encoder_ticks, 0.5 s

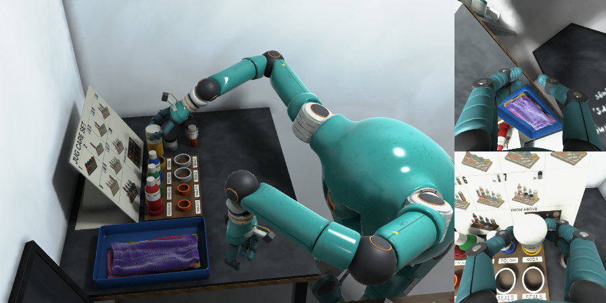R joints 139 131 -100 124 -119 58 -35, 512 -539 157, 73 -30 -62, -39 -92 0, 44, tips 0 -31 145, 12 29 147, -12 31 147. L joints 140 55 -80 91 -69 97 96, 523 77 164, 1 0 -100, 88 48 0, 24, tips 0 21 145, 12 -20 146, -12 -21 146. Torso joints 304. Base. Camera 900 773 1110, -35 -71 -61, -89 46 -3
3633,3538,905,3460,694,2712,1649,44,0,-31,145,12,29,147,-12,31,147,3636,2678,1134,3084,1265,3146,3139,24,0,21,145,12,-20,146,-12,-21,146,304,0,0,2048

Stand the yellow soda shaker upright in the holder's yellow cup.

3647,3538,852,3464,655,2690,1673,30,0,-18,142,12,21,145,-12,19,145,3635,2679,1134,3085,1265,3145,3139,25,0,22,146,12,-20,146,-12,-21,147,305,0,0,2048
